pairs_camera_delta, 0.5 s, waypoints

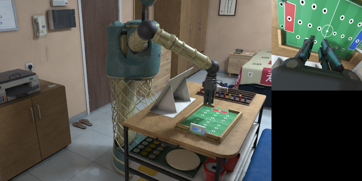R 485 70 1604, 0 94 34, -60 27 -75, 24. Base. Camera 749, -1 -94 -34

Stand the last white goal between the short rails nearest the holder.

position x=+94 y=-58 z=+159 rotation rx=+0.6 ry=-0.3 rz=-0.4 | base forward=+0 left=+0 turn_left=+0.0
